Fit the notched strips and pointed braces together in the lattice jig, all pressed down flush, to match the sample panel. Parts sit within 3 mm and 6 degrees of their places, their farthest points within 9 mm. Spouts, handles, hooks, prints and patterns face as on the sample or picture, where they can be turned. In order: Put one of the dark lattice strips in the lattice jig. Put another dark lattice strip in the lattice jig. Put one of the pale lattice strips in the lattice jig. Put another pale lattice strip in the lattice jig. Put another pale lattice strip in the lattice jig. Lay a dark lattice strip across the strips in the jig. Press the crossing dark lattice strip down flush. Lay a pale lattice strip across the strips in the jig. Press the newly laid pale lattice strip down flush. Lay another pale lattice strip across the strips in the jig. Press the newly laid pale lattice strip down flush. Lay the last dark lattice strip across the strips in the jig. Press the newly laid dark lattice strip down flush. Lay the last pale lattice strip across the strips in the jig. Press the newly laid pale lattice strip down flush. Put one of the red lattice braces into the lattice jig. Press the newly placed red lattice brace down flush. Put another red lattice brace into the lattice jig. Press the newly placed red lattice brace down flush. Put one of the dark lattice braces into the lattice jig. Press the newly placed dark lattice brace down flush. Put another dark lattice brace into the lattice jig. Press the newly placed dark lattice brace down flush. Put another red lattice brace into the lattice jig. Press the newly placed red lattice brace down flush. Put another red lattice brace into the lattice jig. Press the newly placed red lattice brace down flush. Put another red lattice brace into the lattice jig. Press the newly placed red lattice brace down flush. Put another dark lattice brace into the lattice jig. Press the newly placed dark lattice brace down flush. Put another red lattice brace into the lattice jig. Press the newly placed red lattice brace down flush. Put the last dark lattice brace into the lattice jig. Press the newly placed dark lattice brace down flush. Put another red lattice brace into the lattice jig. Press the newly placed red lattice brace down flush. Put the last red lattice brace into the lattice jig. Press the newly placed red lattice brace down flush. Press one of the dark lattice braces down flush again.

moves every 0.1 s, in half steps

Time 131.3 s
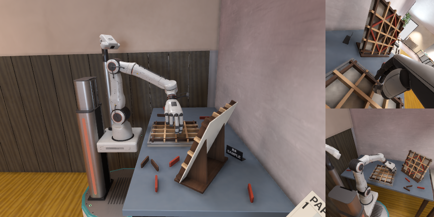C516 R517615512500600492511492401015t522547677i533584678m509584678r486557594l470555584e415518574

R483500407500464500500t499503499
R482500404499464498500
R482502404499464498500
R483502409498464499500
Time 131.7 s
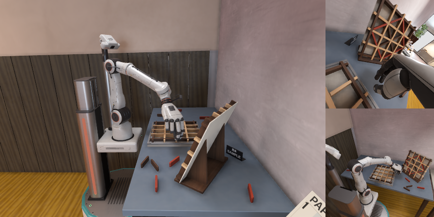C516 R514615492502600494538494408013t521549677i533584678m509584678r486557594l470555585e413518576

R485500415498468499500
R487498426499472498500
R489498433497474497500
R488500435496476499500
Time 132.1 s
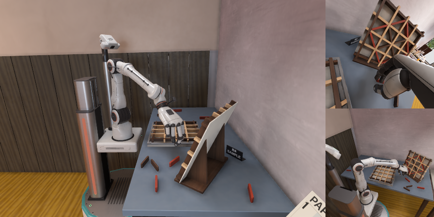C516 R512615478503600495555494417013t521549677i533584678m509584678r486557594l470555585e417518574

R489502439498478499500
R489502439499478498500
R490504437499478498500
R490504437498478499500
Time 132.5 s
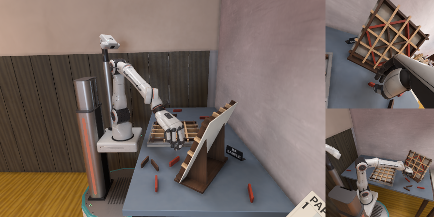C516 R509615463504600495570494429013t521549677i533584678m509584678r486557594l470555585e422518567

R490510444500478500500
R493528465500486500500
R496544484498494499500
R499532498
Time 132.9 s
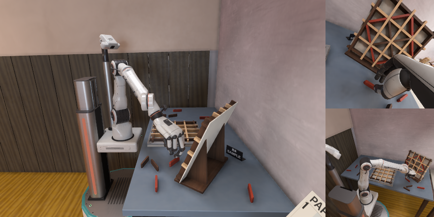C516 R508622457504600496576494435013t521549677i533584678m509584678r486557594l470555585e427520559

hold
hold
hold
hold
R500504500
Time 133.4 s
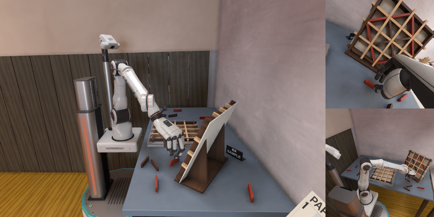C516 R508622457504600495576494435013t521549677i533584678m509584678r486557594l470555585e427520558

R500514500
R499524502
R499530502
R500532500
